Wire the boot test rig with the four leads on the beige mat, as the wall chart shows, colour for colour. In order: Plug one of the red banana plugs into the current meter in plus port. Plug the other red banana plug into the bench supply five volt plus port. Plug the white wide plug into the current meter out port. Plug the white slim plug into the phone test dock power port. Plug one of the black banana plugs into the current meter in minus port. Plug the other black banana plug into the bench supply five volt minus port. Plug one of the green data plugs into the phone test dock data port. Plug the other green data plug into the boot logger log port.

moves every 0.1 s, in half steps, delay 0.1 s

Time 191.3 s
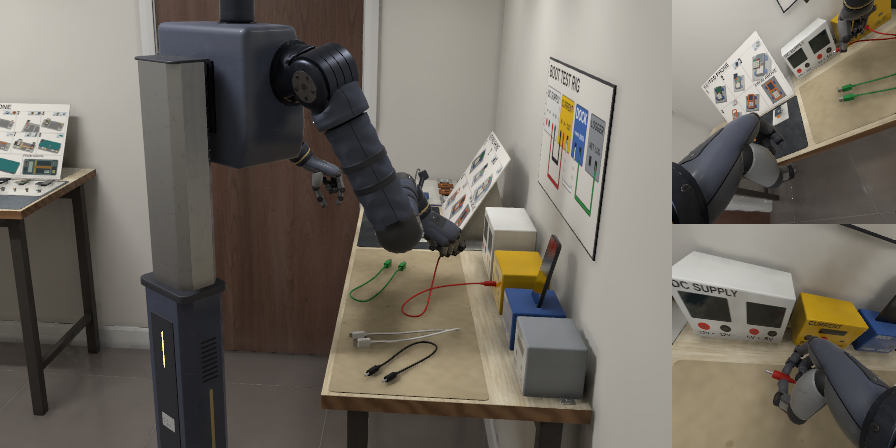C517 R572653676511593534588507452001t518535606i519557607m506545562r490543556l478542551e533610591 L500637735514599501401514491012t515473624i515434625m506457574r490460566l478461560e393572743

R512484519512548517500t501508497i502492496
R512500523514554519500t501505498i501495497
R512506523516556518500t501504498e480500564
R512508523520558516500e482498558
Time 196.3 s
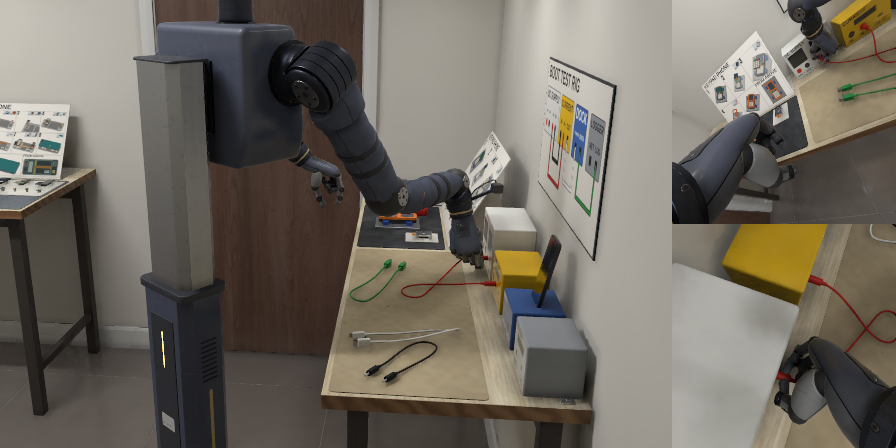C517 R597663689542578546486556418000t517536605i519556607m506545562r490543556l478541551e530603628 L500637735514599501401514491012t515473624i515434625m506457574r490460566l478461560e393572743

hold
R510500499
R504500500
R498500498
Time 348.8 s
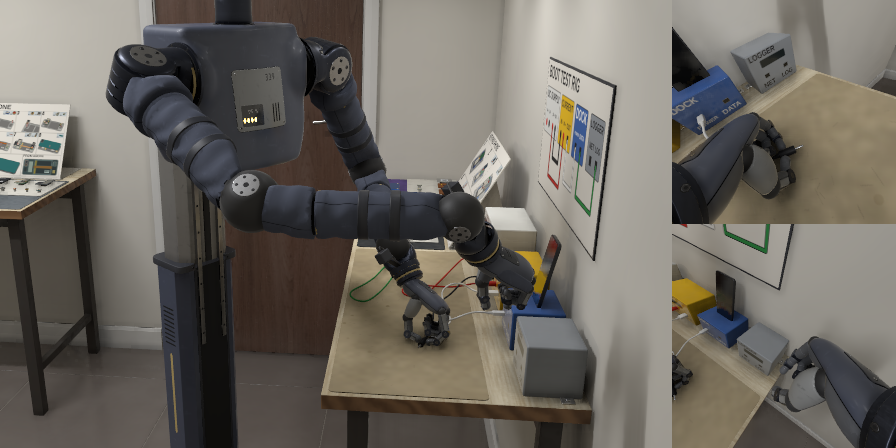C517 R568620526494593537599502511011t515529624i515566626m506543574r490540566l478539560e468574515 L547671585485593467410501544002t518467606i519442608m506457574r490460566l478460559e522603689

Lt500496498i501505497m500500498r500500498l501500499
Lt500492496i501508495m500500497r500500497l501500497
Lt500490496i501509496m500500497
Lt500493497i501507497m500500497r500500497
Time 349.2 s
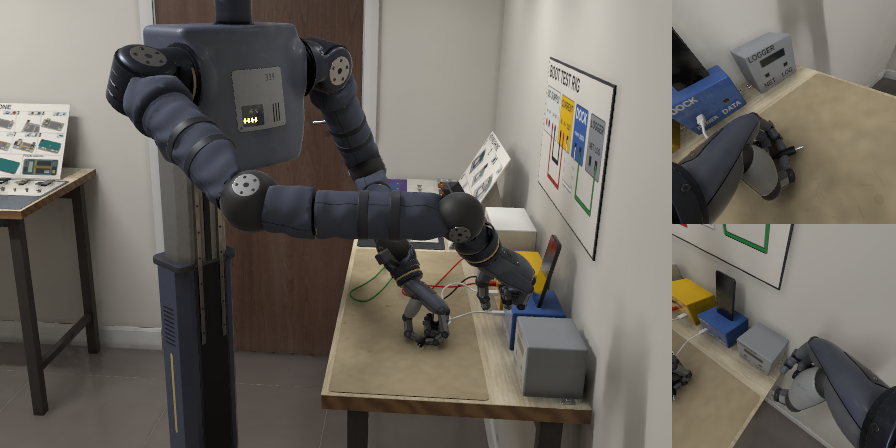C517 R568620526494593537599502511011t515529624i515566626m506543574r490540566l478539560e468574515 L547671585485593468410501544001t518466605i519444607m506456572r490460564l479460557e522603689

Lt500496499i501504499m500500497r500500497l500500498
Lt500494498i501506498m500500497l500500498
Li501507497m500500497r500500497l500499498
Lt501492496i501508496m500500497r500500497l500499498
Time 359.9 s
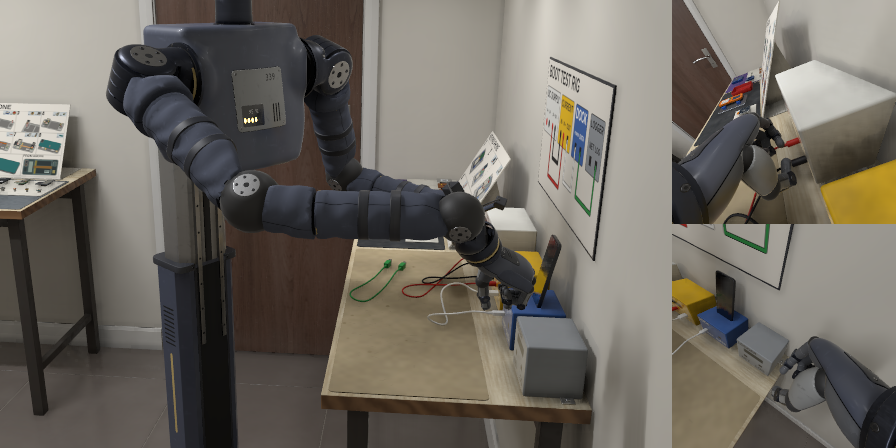C517 R568620526494593537599502511011t515529624i515566626m506543574r490540566l478539560e468574515 L591652678536592516496519402008t518470607i518436608m506456574r490460566l479461559e507606692

L480478504
L490490501
hold
hold
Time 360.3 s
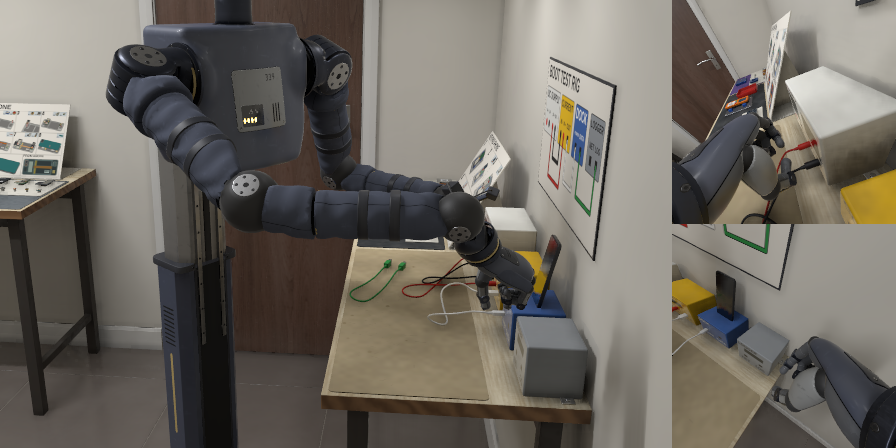C517 R568620526494593537599502511011t515529624i515566626m506543574r490540566l478539560e468574515 L588649679536592516496519402008t518470607i518436608m506456574r490460566l479461559e505605693

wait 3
Lt500503504i499496506
Lt500514514i497483515
Lt501529517i497468516
Lt500536512i498465508
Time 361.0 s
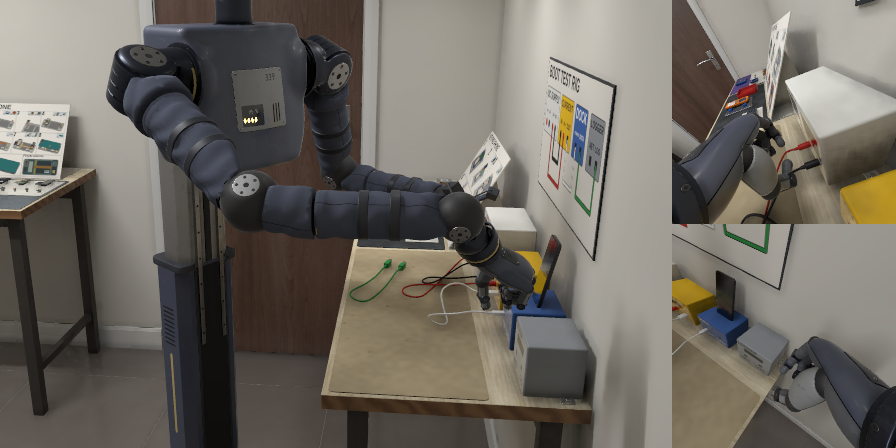C517 R568620526494593537599502511011t515529624i515566626m506543574r490540566l478539560e468574515 L588649679536592516496519402015t518474612i517430616m506456574r490460566l479461559e505605693

Lt499526504i500477501
Lt497514499i501489498
Lt497506499
Li500499500
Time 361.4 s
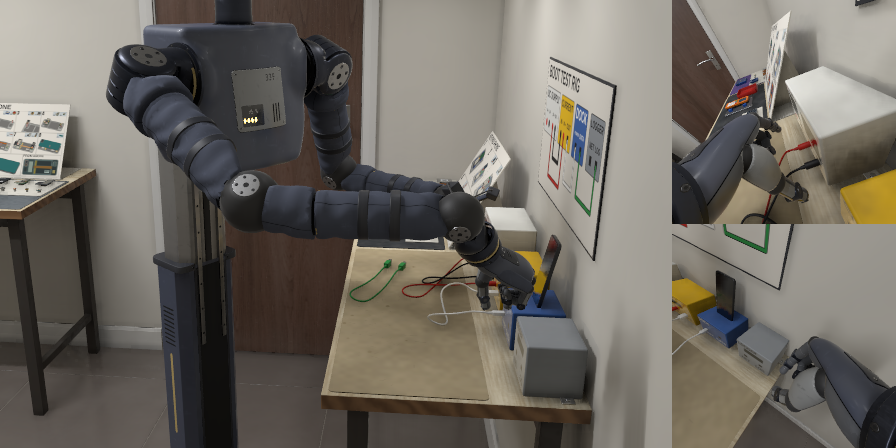C517 R568620526494593537599502511011t515529624i515566626m506543574r490540566l478539560e468574515 L588649679536592516496519402069t516509624i515395624m506456574r490460566l479461559e505605693

hold
R492502499498506500500t500498500i500501500 L497498492498506500500t500487501i500516502
R480508498494516501500 L492498481498516500500t500486501i500512502
R461516496490530503500 L484496461498532498500t500487501i500511501
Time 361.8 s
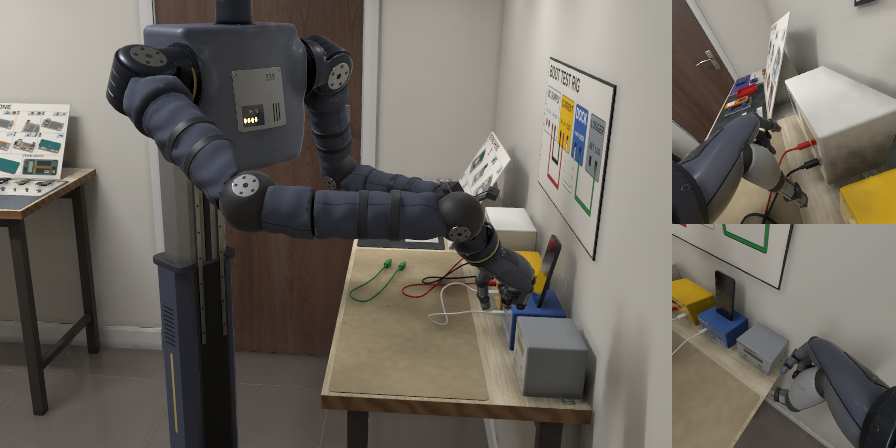C517 R567620526495593536600502510011t515528624i515566626m506543574r490540566l478539560e467575514 L588649678536592515494519402068t515510623i515398625m506456574r490460566l479461559e504605694

R441522498488546503500 L478494442496548498500i500511500e478476538
R427528497484558504500 L475492430494558501500i500511500e483466548
R422530500482562506500 L472494424492564503500i500511500e489460551
R424530500485564508500 L474496420492568503500t500498499i500511500e497458551
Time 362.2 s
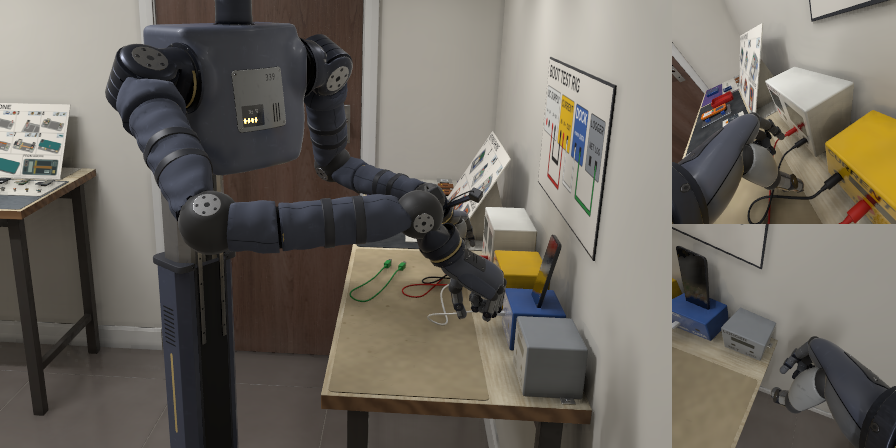C517 R556625524502596527598504478013t515527624i515567626m506544574r490540566l478539560e451581507 L584648666539592501464516408044t515495626i515415626m506456574r490460566l479461559e501601701

R427532497485564512500 L476496418492568503500t500492500i500511500e507456548
R427532497485566514500 L478496418492568505500t500490500i500512500e520454542
R427530495487566515500 L478496418494568505500t500491500i500506500e532452537
R429530495489562515500 L478498418494568505500t500492500i500506500e545454530
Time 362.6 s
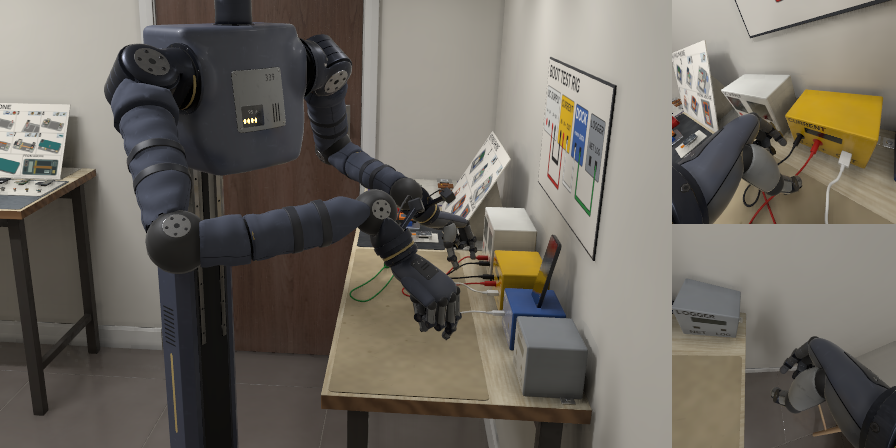C517 R540632524506599514577505436013t515527625i515567626m506544574r490540566l478539560e441589508 L578647648531593479424511436032t515490625i515428626m506456574r490460566l479461559e502592710

R435530497492558517500 L478500418495568507500t500490500e557456522
R449524497493546515500 L479502416495568507500t500489500e570458513
R468516497497530510500 L481502413497568506500t500498499i500504499e581460504
R484510498499516508500 L481502413497568508500t501493498i501508498m500500499r500500499l500500499e590462491
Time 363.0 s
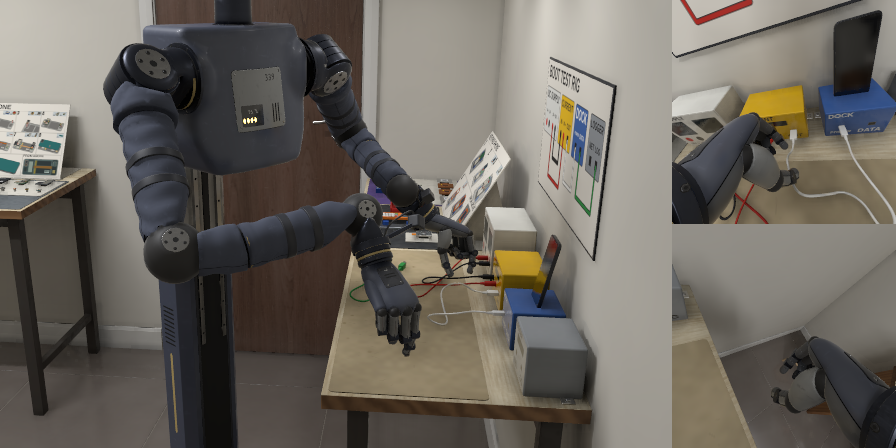C517 R526637522501600506544505410013t515527625i515567626m506544574r490540566l478539560e439594513 L572647630513593464402506480019t515479625i515433626m506456574r490460566l479461559e514583715

R494504499 L479502412499568508500t500497499i500502499m500501500r500500501l500500501e594464478
L481502411499568508500t500490499i500506499m500500499r500500499l500500499e597468466
L481502411499566508500t500487497i501509497m500500497r500500497l500500497e596474454
L481502413501566508500t501485496i502513496m500500497r500500497l501500497e589482445
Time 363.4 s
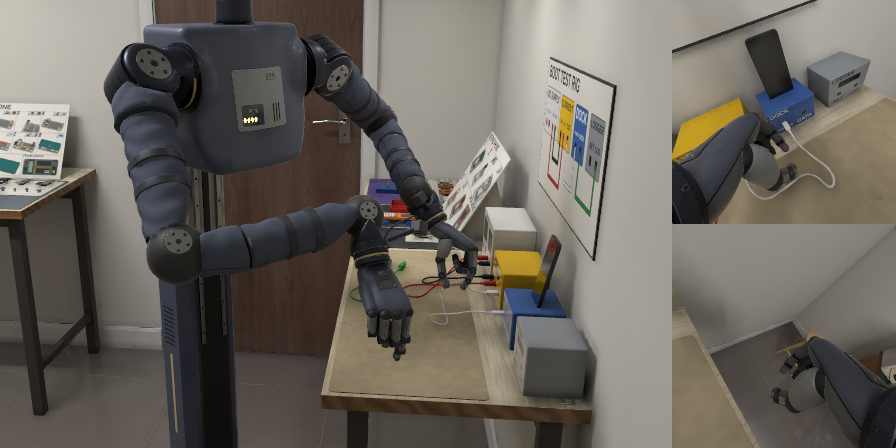C517 R524638522498600506537506407013t515527625i515567626m506544574r490540566l478539560e440595514 L567648611489592463404500530010t515473624i516439624m506457574r490460566l479461560e533576710

L483502415503564506500t500504502i499492502m500500502r500500502l500500501e570500439
L486500419503562506500t499509503m500500502r500500502l500500502e552516434
L484500423501556506500t499510503m500500502r500500502e545518433
L488498437500544504500m500500501r500500501l500500501
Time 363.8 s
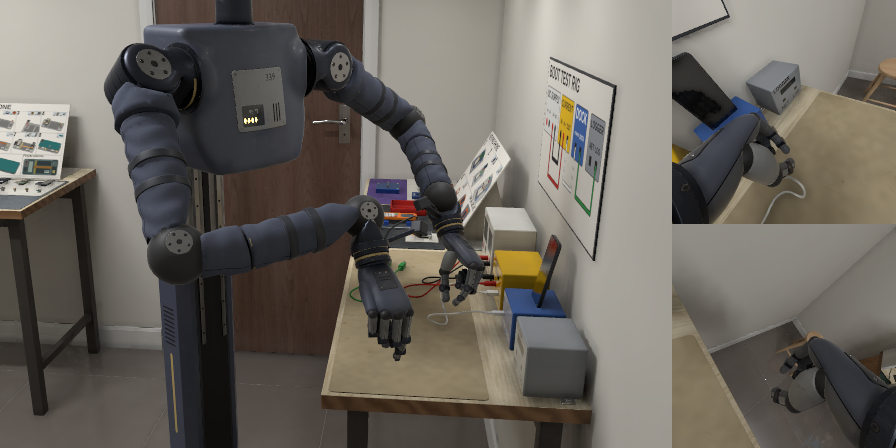C517 R524638522498600506537506407013t515527625i515567626m506544574r490540566l478539560e440595514 L562649594469592475428495569006t515468624i516439625m506456574r490460565l479461559e547577698

L494496460500528502500
L498496482500514500500
hold
hold
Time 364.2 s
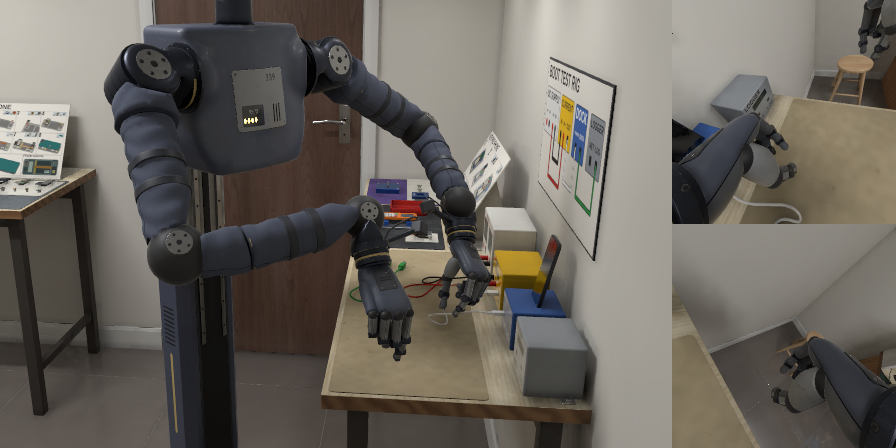C517 R524639522498600506537506407013t515527625i515567626m506544574r490540566l478539560e440595514 L559649585463591484447493584012t515472624i515435626m506456575r490460566l478461560e553578689

L500500500
hold
L500500498
hold
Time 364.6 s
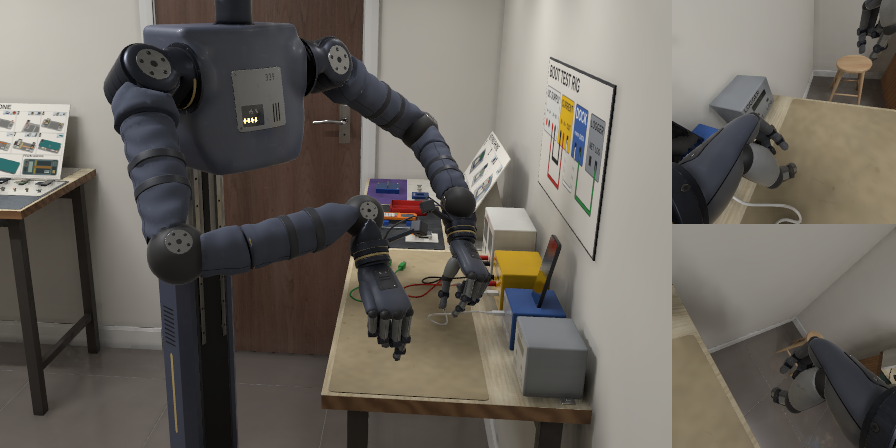C517 R524638522498600506537506407013t515527625i515567626m506544574r490540566l478539560e440595514 L559649585463591483446494584012t515472624i515435626m506456575r490460566l478461560e553578689

hold
L500500498
hold
hold
hold
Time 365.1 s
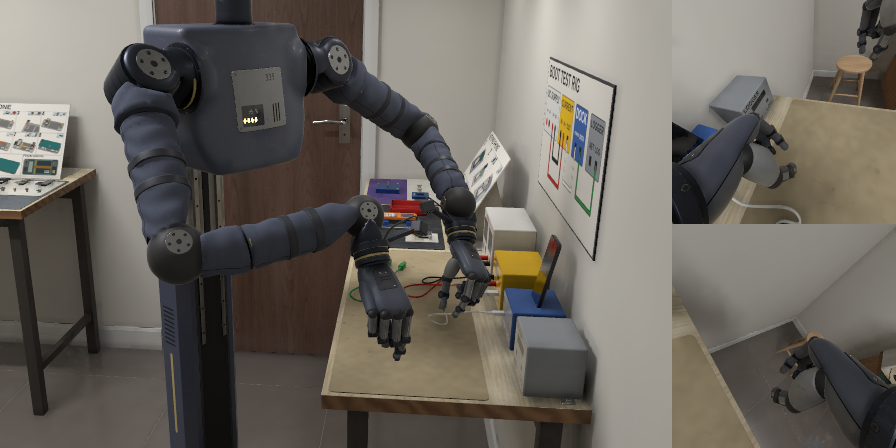C517 R524638522498600506537506407013t515527625i515567626m506544574r490540566l478539560e440595514 L559649584463591483446494584012t515472624i515435626m506456575r490460566l478461560e553579688

B500500501
B500500508
B500500518
B500500529
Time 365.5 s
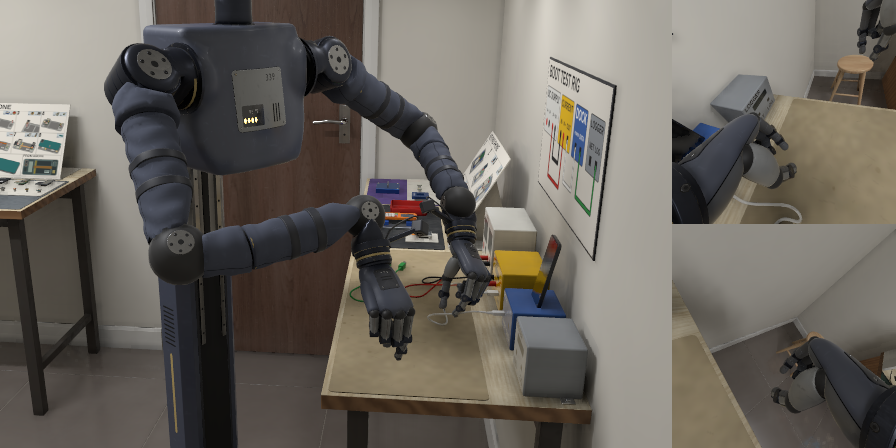C517 R525638523498600506539506408013t515527625i515567626m506544574r490540566l478539560e441595514 L560649586463591483445494583012t515472624i515435626m506456575r490460566l478461560e553579689

R502500504 L502500504 B500500538
B500500547
B500500555
B500500563
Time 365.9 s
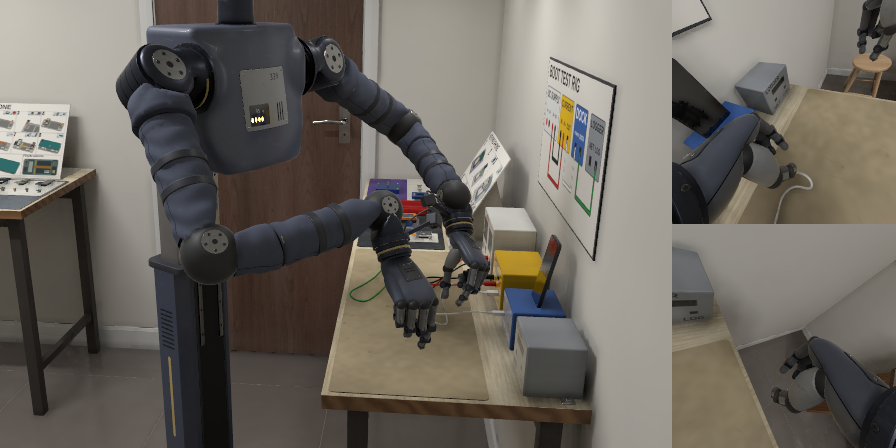C517 R537639534497600506549506413013t515527625i515567626m506544574r490540566l478539560e452595515 L563649600466591479436494576012t515472624i515435626m506456575r490460566l478461560e545579701

L498498502 B500500569
B500500574
R500498502 B500500577
B500500580
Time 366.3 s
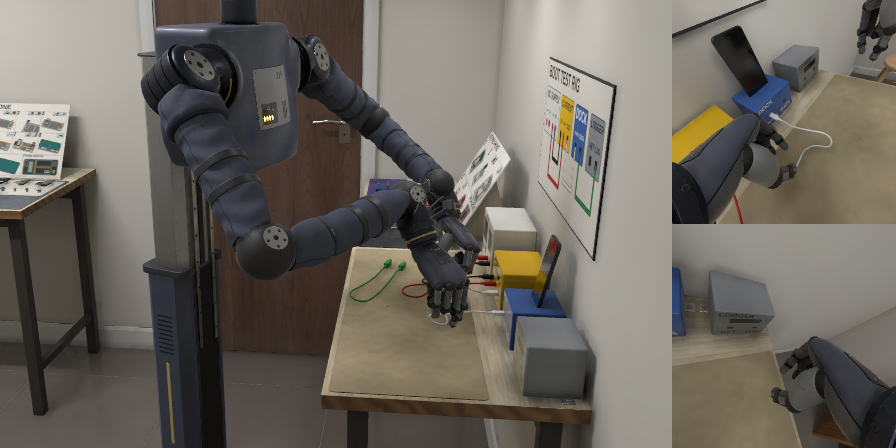C517 R553639556496600505566506425013t515527625i515567626m506544574r490540566l478539560e473595519 L565648626471591472421494561012t515472624i515435626m506456575r490460566l478461560e527578720

R500500502 L500500500 B500500582
R500500500 B500500582
B500500581
B500500579
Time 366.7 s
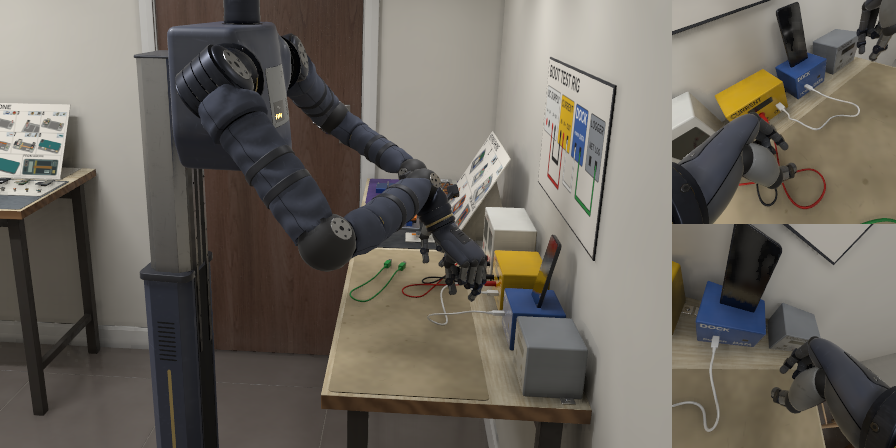C517 R565638584495600504582506444013t515527625i515567626m506544574r490540566l478539560e497595529 L560649655478591465409494540012t515472624i515435626m506456575r490460566l478461560e500578737

B500500575
B500500570
B500500564
L500500498 B500500557
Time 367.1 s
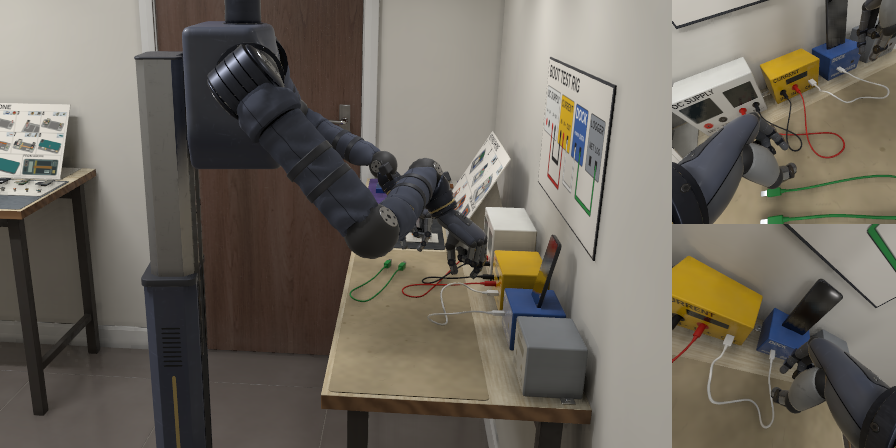C517 R570638612494600502593506463013t515527625i515567626m506544574r490540566l478539560e516595543 L549649680486591462402494519012t515472624i515435626m506456575r490460566l478461560e473578747

R500500498 B500500548
B500500540
B500500531
R500500498 L502500498 B500500521
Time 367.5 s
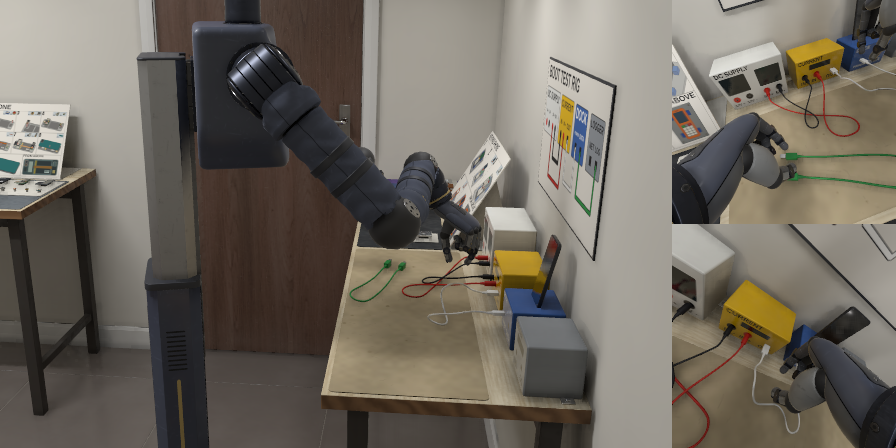C517 R570638629494600502597506476013t515527625i515567626m506544574r490540566l478539560e527595555 L540649694492591460400494506012t515472624i515435626m506456575r490460566l478461560e454578750

B500500510
R500500496 L502500498
hold
hold
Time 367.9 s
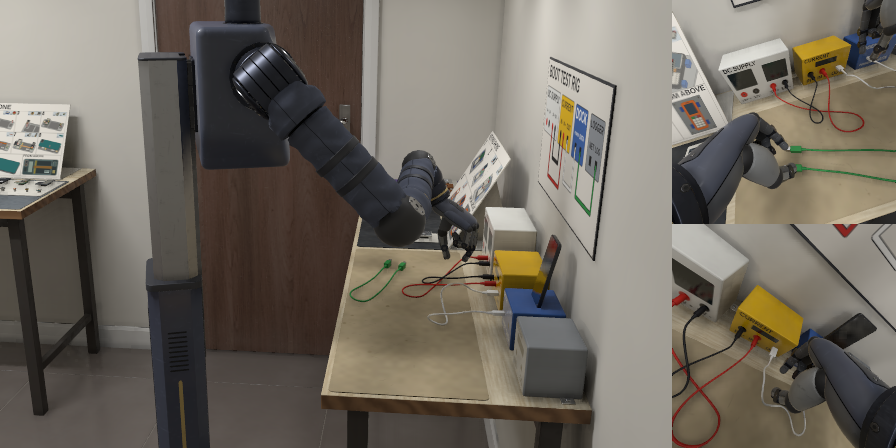C517 R570638632494600501598506479013t515527625i515567626m506544574r490540566l478539560e529595558 L538649696493591460400494503012t515472624i515435626m506456575r490460566l478461560e449579750

hold
L500502500500502500500
L508510497502514498500
L516518494504528496500
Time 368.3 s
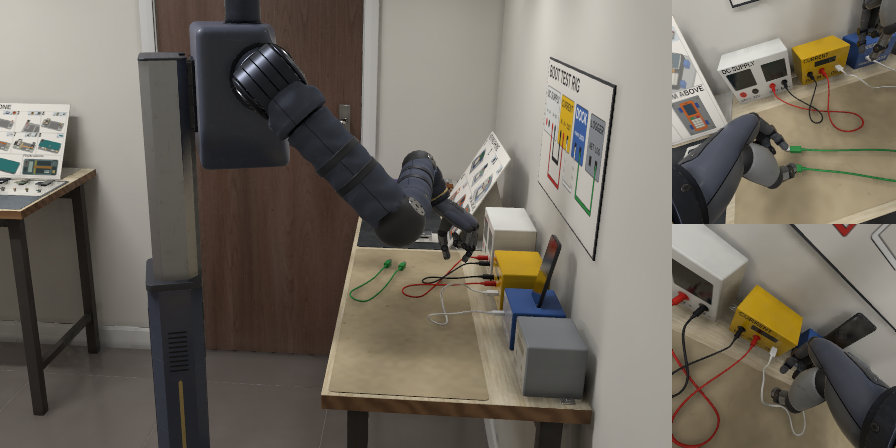C517 R570638632494600501598506479013t515527625i515567626m506544574r490540566l478539560e529595558 L539649696492591460400494505012t515472624i515435626m506456575r490460566l478461560e449579750

L523528492503542492500
L527532491503550490500
L523526494503540492500
L514514495504524496500
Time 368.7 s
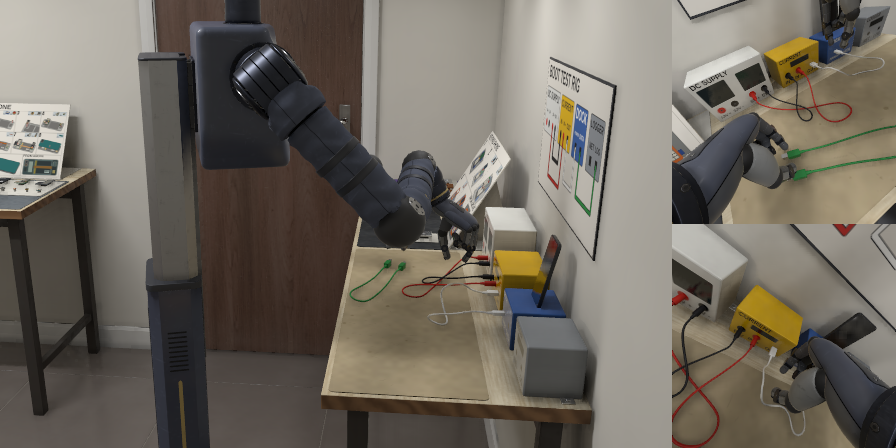C517 R570638632494600501597506479013t515527625i515567626m506544574r490540566l478539560e529595558 L543655695486593466406499535012t515472624i515435626m506456575r490460566l478461560e457581748

L504504498502512498500
L500500500500504498500
hold
hold
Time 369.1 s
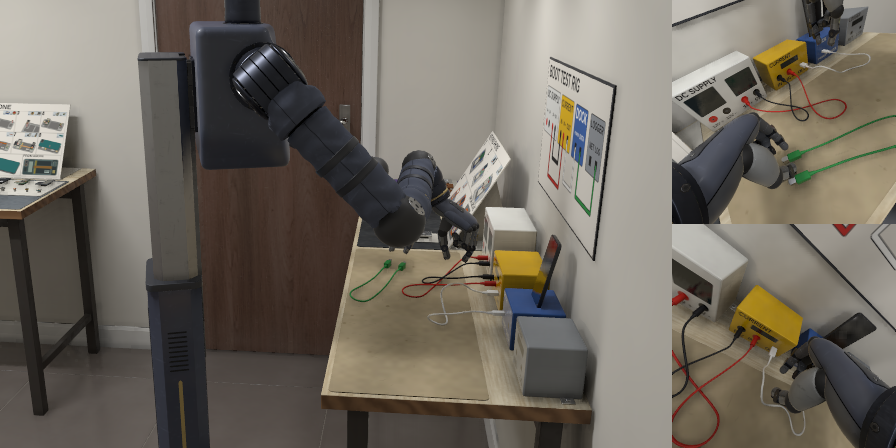C517 R570638632494600502597506479013t515527625i515567626m506544574r490540566l478539560e529595558 L544656694485593467409500542012t515472625i515435626m506456575r490460566l478461560e461583746

L500500500
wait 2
L498498500
hold
L498500500
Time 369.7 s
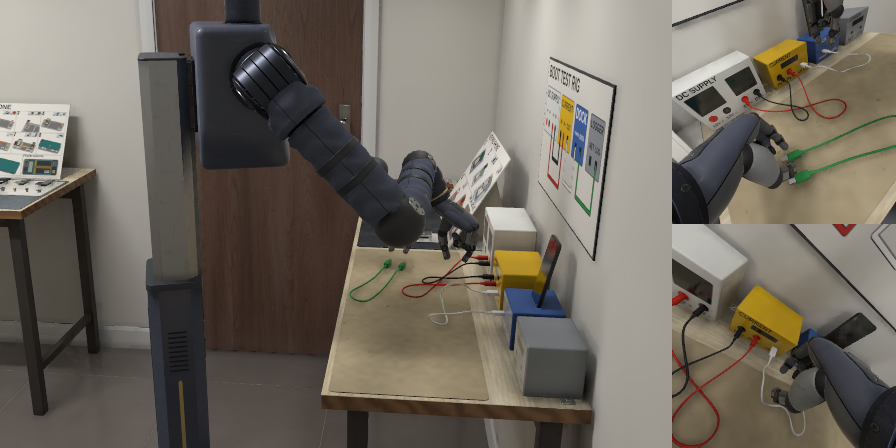C517 R570638632494600502597506479013t515527625i515567626m506544574r490540566l478539560e529595558 L544656695485593467409500542012t515472624i515435626m506456575r490460566l478461560e460583746

hold
L500500500
L504504498
L507512493
L509524491
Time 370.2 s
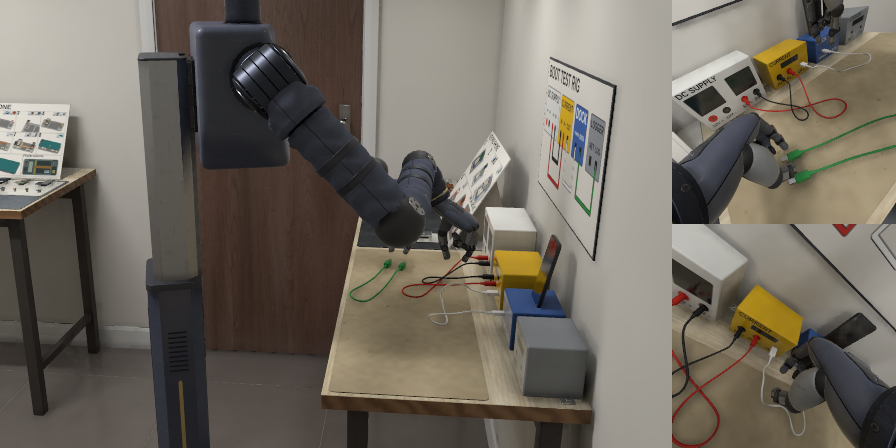C517 R570638632494600501597506479013t515527625i515567626m506544574r490540566l478539560e529595558 L545657694485593467409500542012t515472624i515435626m506456575r490460566l478461560e461583746

L511534491
L509536491
L505530493
L502522498
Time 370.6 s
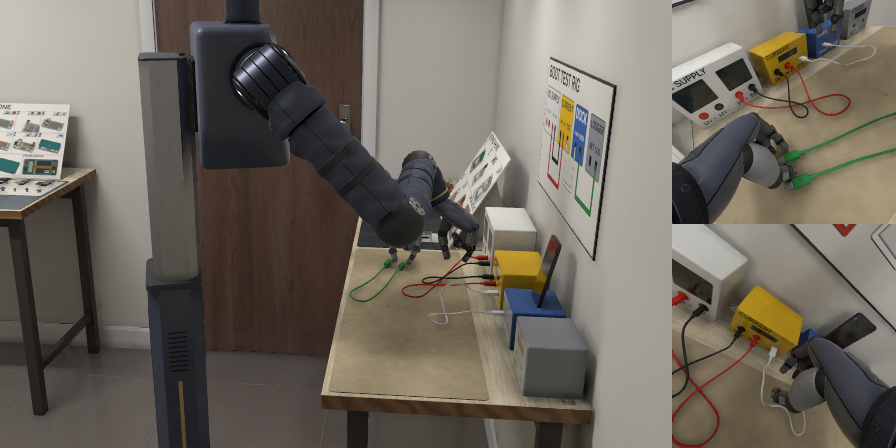C517 R570638632494600501597506479013t515527625i515567626m506544574r490540566l478539560e529595558 L547664692485593467409500542012t515472624i515435626m506456575r490460566l478461560e463587742

L500512500
L500506500
hold
hold
L500502500t500495500i500505500
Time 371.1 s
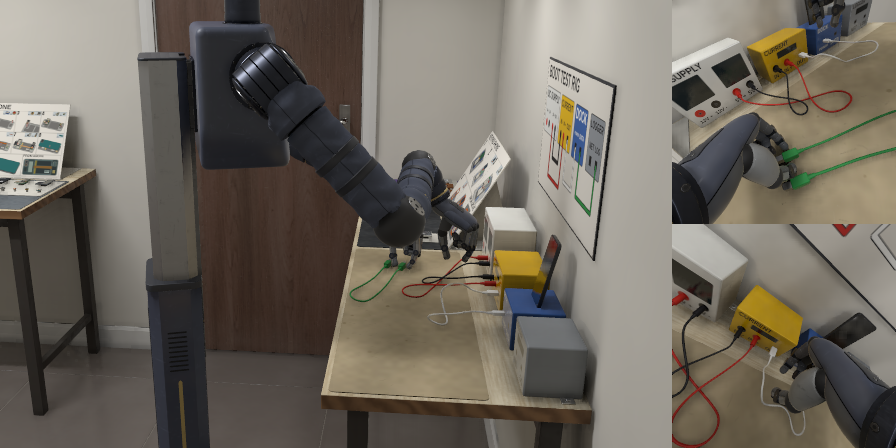C517 R570638632494600502597506479013t515527625i515567626m506544574r490540566l478539560e529595558 L547666692485593467409500542012t515473625i515435626m506456575r490460566l478461560e464589740

Lt500494500i500506500
Li501506500
Lt500493500i501507500
Lt500492499i501506500
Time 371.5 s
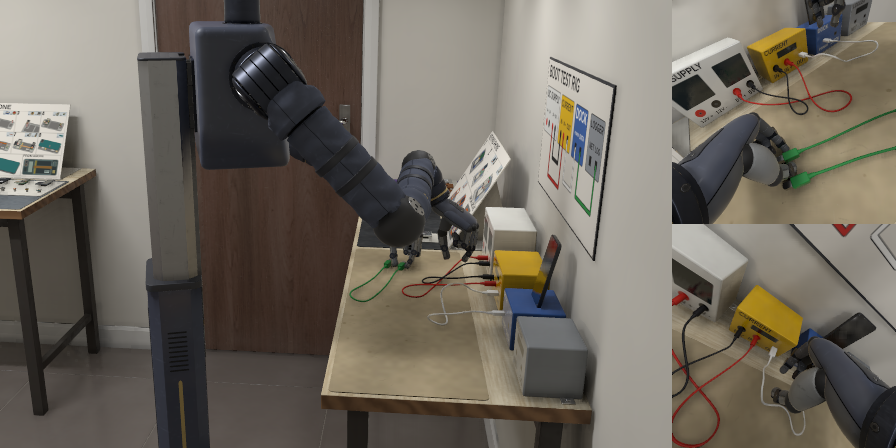C517 R570638632494600501598506479013t515527625i515567626m506544574r490540566l478539560e529595558 L547666693485593468409500542007t515470625i516440626m506456575r490460566l478461560e464589741

Lt499492499i500507499
Lt499490499i500504500
Lt500490497i501507498m500500499
Lt500484495i502513495m500500497r500500497l501500498
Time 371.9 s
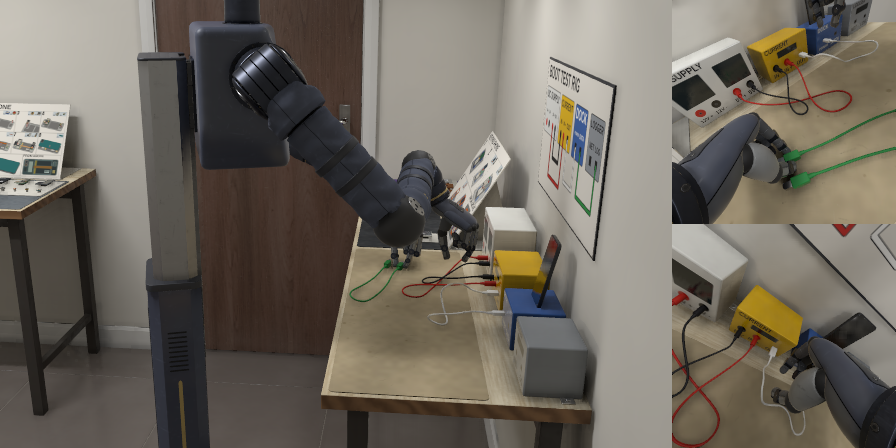C517 R570638632494600502598506479013t515527625i515567626m506544574r490540566l478539560e529595558 L547666693485593468409500541003t516468626i516444627m506456574r490460566l478461560e464589741

Lt501480493i503518492
Lt501480493m500500497r500500497l501499497
Lt501479493m500500497r500500497l501500497
Lm500500497r500500497
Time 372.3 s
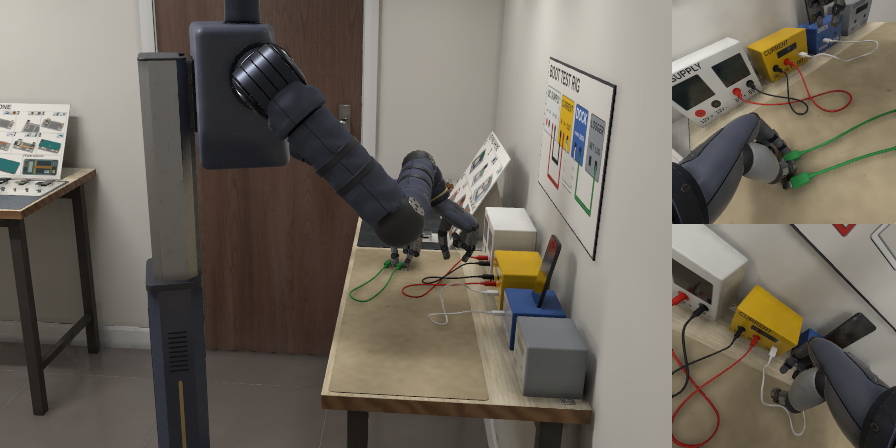C517 R570638632494600502597506479013t515527625i515567626m506544574r490540566l478539560e529595558 L547666692485593468409500542002t516468625i516446626m506456571r490460562l479460556e464589741

Lm500500497r500500497l500500498
Lm500500497r500500497l500500498
R500500500
R494498505501500492500 L502496498m500500497r500499497l500499498
R487496511502498484500 L502488498
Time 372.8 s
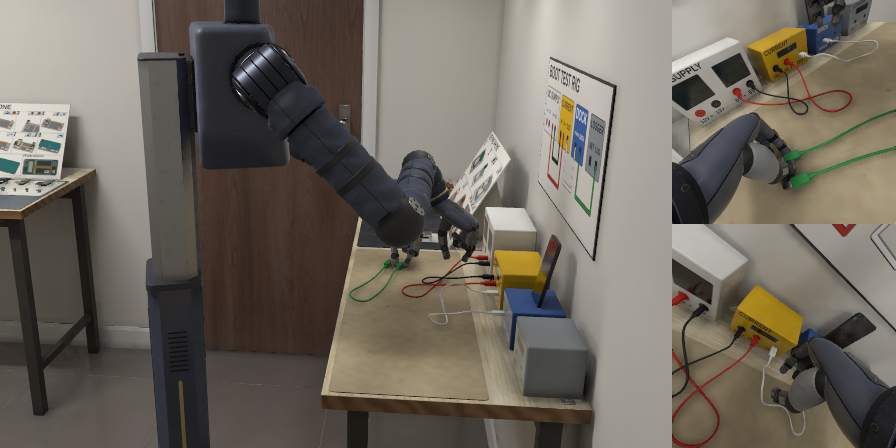C517 R570638632494600502597506479013t515527625i515567626m506544574r490540566l478539560e529595558 L547666692485593468409500542002t516468625i516446626m507456567r490460559l479461554e464589741

R474494519505496473500 L502472498t502482495i503515495m500500497l500499498
R464492526509496465500 L500456498502498502500t502487497i502510497r499499499
R461490528508496461500 L501438492505498506500t501489497i501509497m500499498l500499499
R461490530510496459500 L504428483505498510500i501512496m500499500r499498500
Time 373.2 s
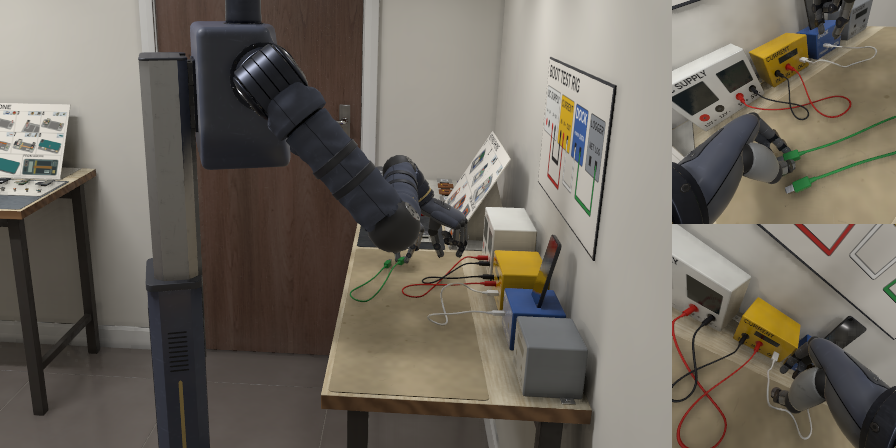C517 R566637636512599505598489481013t515527624i515567626m506544574r490540566l478539560e526598558 L547661692485594468409499541001t515467625i517444626m507456564r490459557l479459552e463586743

R461492528512494459500e483516508 L511426473508498515500t502488496i502514495m500499500r500498499
R461494528512494459500e483514510 L516432462510496523500t502486496i503515495
R463494528514496458500e481516514 L526448443516492537500t502484495i503516494m500500499
R463494528514496458500 L535468424521490550500t502486496i502514495
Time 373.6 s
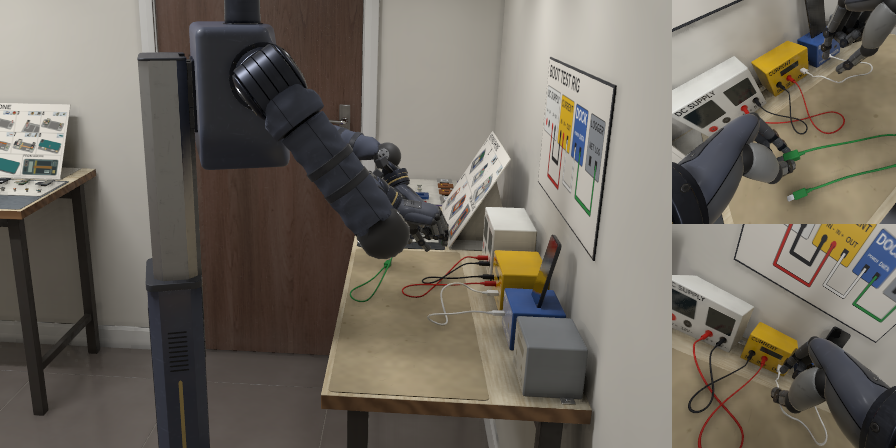C517 R558635643541590514591462482013t515527624i515567626m506544574r490540566l478539560e522602559 L549646687475593473409487539002t515467625i516444626m507455563r490457556l478459551e469581745

R464494526514494462500 L541482409524490558500t502484495i502516494
R468494523515494466500 L543490407522490562500t502482494i502517493
R478498516510496475500 L539494414520490558500t503481494i503519493
R485498510506498483500 L531494425515492551500i503518493
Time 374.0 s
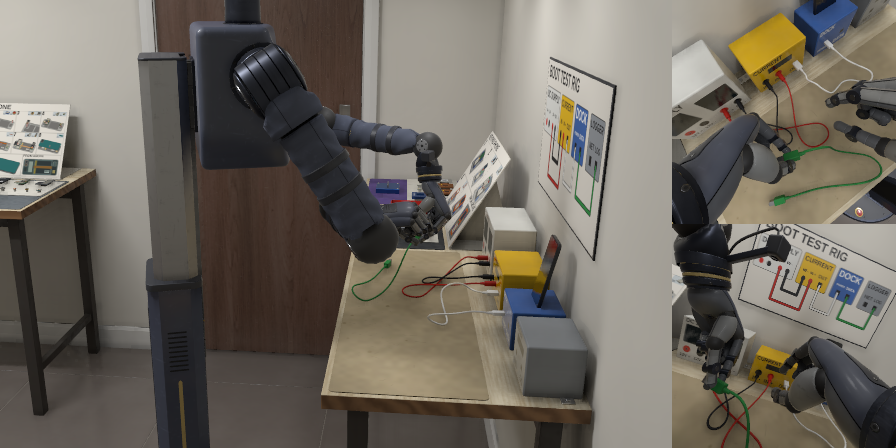C517 R551632649563573525577440480013t515527624i515567626m506544574r490540566l478539560e517605563 L555640670441579483420447527002t515467625i516445626m507455563r490457556l478459551e496582728

R492498505503500492500 L517494450509494533500
L508496475504498518500t503483495i503516494
Lt502488497i502511496
L500500498t502490497i502509497
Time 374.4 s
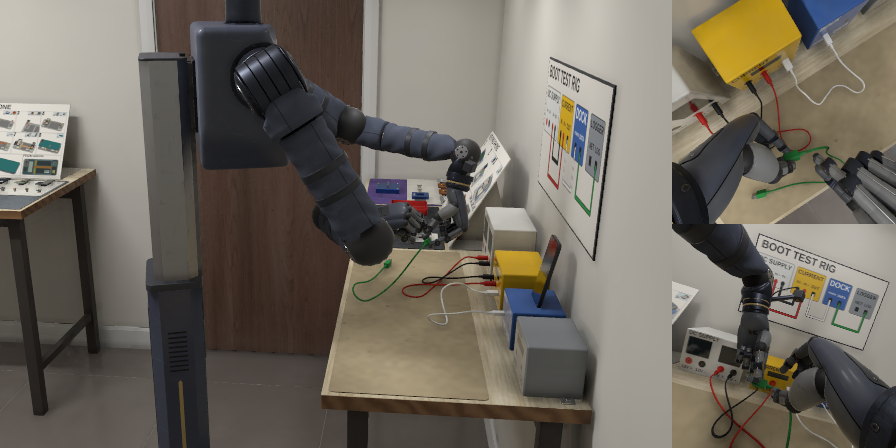C517 R550632650569567527573435478013t515527624i515567626m506544574r490540566l478539560e516606565 L559639659423562485436425519002t515467625i516445626m507455563r490457556l478459551e511579709

Li501510496m500500501
Lr500501501
Ll500500501
R500500500
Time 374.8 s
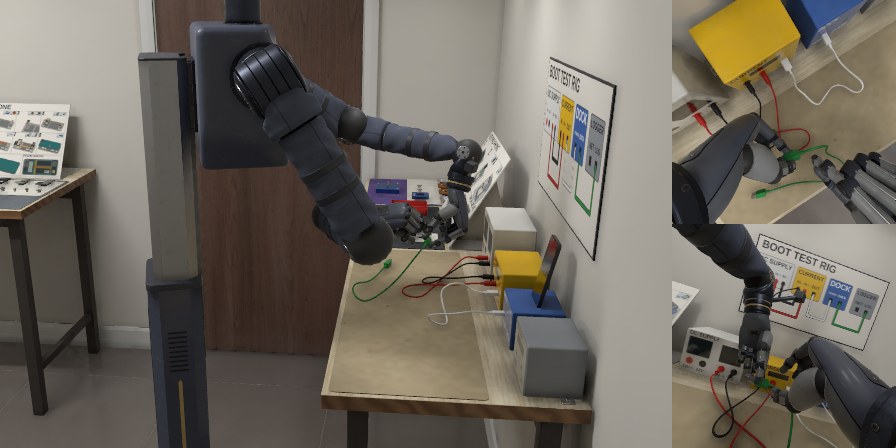C517 R550632650569568527573435479013t515527624i515567626m506544574r490540566l478539560e516606565 L559639658423562486437425519002t516467625i516444626m507455563r490457556l478459551e512579709

L500502502
hold
hold
L500500500
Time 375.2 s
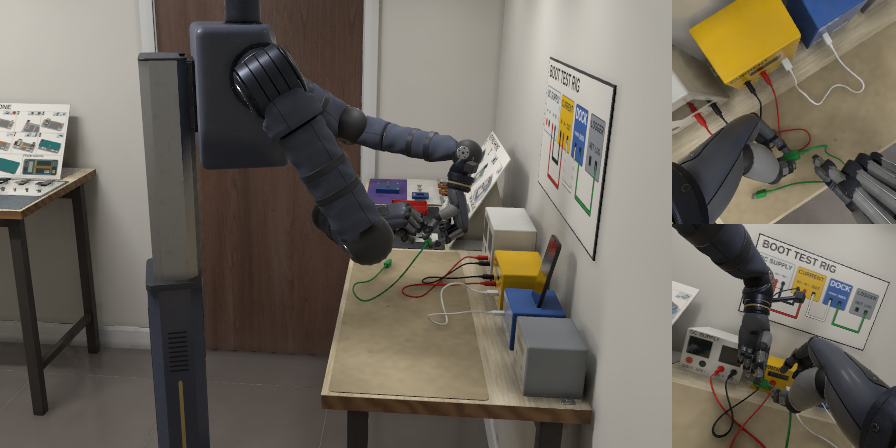C517 R550632650569568527573435479013t515527624i515567626m506544574r490540566l478539560e516606565 L559639659423562486437425519002t516467625i516444626m507455564r490458557l478459552e512579709

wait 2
R502504504
R507510509
R512514515498502498500
R514516517
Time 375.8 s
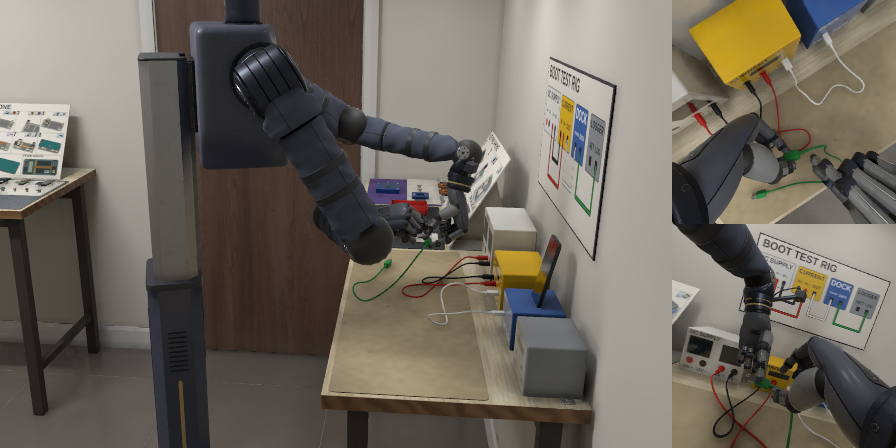C517 R551633651569567527572434479013t515527624i515567626m506544574r490540566l478539560e516607567 L559639659423562486437425519002t516467625i516444626m507455564r490458557l478459552e512579709

R516518516e504498520
R515516513e506496518
R513512511
R511510507
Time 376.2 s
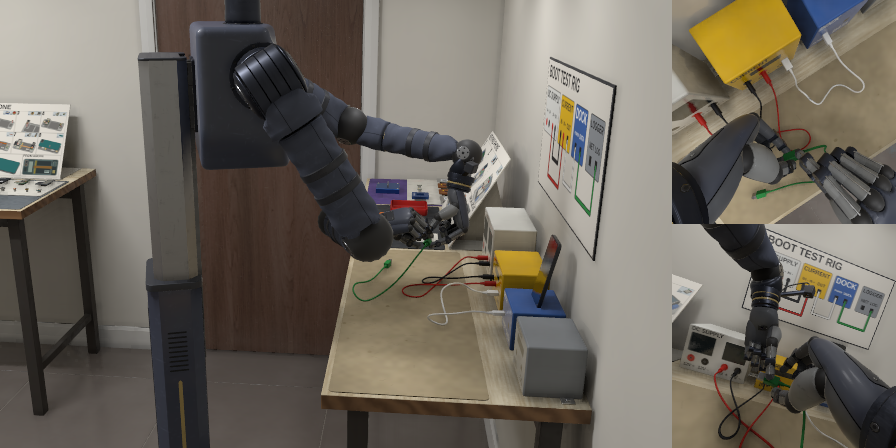C517 R554637654570567526572434479013t515527625i515567626m506544574r490540566l478539560e516606570 L559639659423562486437425519002t516467625i516444626m507455564r490458557l478459552e512579709

hold
R502502502
hold
hold
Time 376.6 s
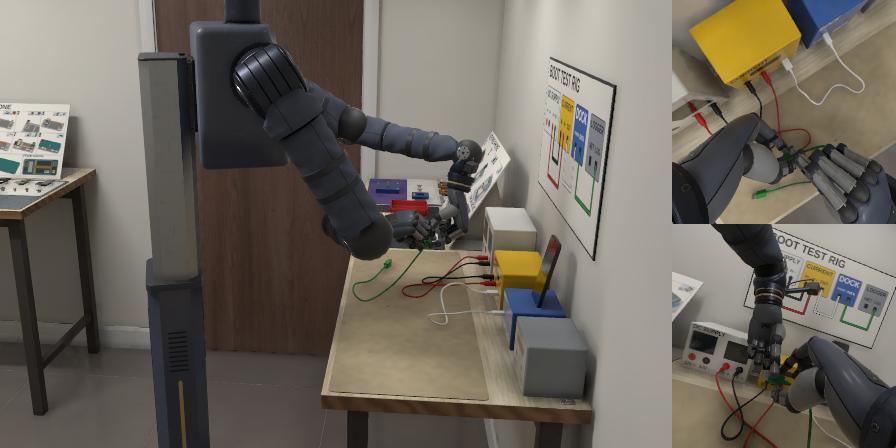C517 R555638656569567526572434479013t515527625i515567626m506544574r490540566l478539560e516606571 L559639659423562486437425519002t516467625i516444626m507455564r490458557l478459552e512579709

hold
Rt500506500i500493500
hold
Ri500492500
Rt500505500i501492500
Rt500505500i500497499
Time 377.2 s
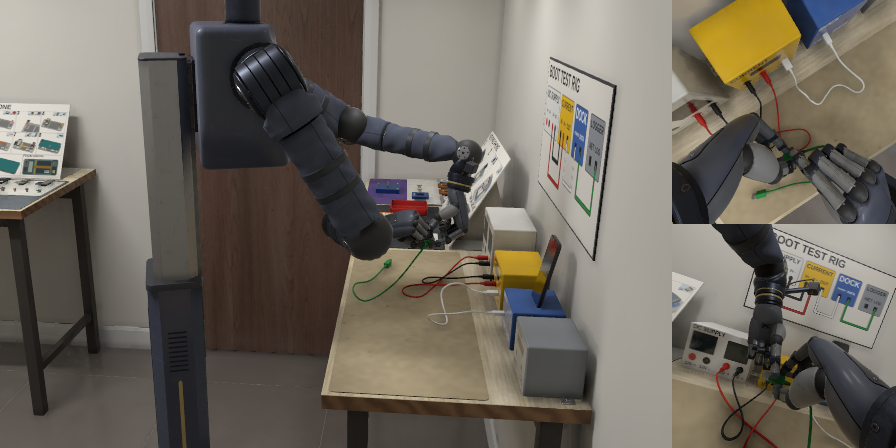C517 R555638656569567526572434479005t515532625i515560626m506544574r490540566l478539560e516606571 L559639659423562486437425519002t516467625i516444626m507455564r490458557l478459552e512579709

Rt500505498i501492497
Rt501514495i503484493m501500497r500501498l501501498
Rt502521491i504477490r500500497
Rt502523491i504476490m500500497l501501497
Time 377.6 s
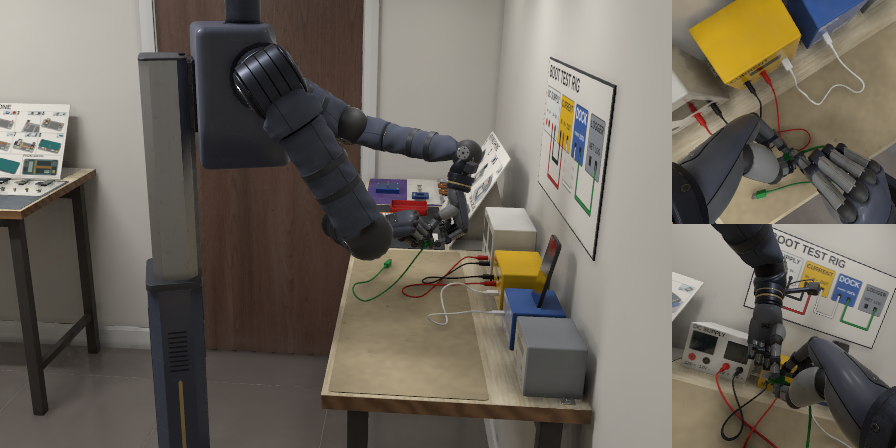C517 R555638655569567526572434479003t515533624i516558626m506544574r490540566l478539559e516606571 L559639659423562486437425519003t516467625i516444626m507455564r490458557l478459552e512579709

Rm500500497r500500497
Rt503520492i500475489m500500497r500500497l500500498 Lt502487497i502512496
Rm500500497l500500498 Lt501489498i502510497r500499499l501500499
Rt504520492i502475489m500500497r500500497l500500498 Ll501500500
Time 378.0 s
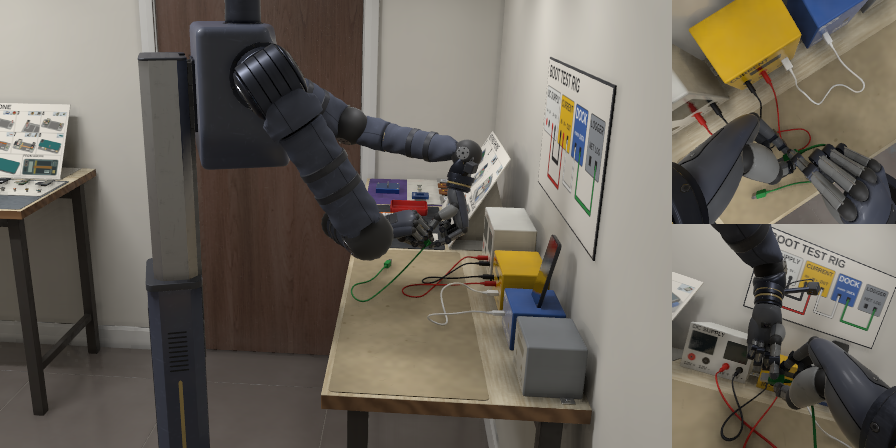C517 R555638655570567526572434478001t514535624i518558626m506544569r490540562l479540556e516606571 L559639659423562485437425519003t515468625i516445626m507455564r490458557l478459552e512579709

hold
Rt504522492i504477490m500500497r500501497l500501498 Lt501491498i501510497r500500501
Lt500496499i500505499r500501500
Rm500500497r500501498l500501498 Lt500501500i500499500r500501500
